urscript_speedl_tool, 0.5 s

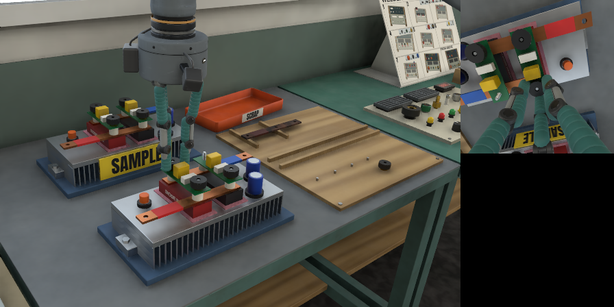R -72 369 705, 0 100 -1, -41 -1 -91, 22. Camera 494, 3 45 89, 100 -6 0

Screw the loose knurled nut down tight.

speedl(in_tool([0.000, 0.000, 0.000, 0.00, 0.00, 0.03]), a=5)
rq_move(174)
